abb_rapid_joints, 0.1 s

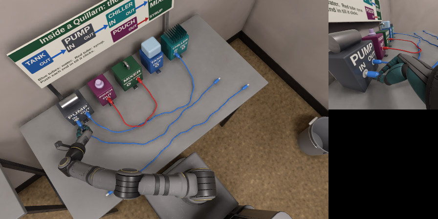R joints -55 66 -19 64 130 -66 7, 583 239 52, 81 -6 -59, -7 -100 0, 0, tips 13 31 105, 13 47 106, 5 37 57. Torso joints 513. Base. Camera 110 151 1139, 27 -23 -94, -62 -79 2
MoveAbsJ [-54.8,65.7,-19.3,64.3,130.4,-66.1,6.7], vmax, fine, tool0;
g_MoveTo 0.0;
Set_thumb [13.2,30.8,104.8];
Set_index [13.4,47.1,105.7];
Set_middle [5.0,36.8,56.7];
Set_torso [513.4];
Set_base [0.0,0.0,0.0];

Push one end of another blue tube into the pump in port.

MoveAbsJ [-59.5,68.4,-24.8,68.3,125.1,-62.2,20.1], vmax, fine, tool0;
Set_thumb [13.7,38.6,102.4];
Set_index [14.8,38.3,102.6];
Set_middle [4.9,36.8,56.5];
Set_base [0.0,-0.1,0.0];
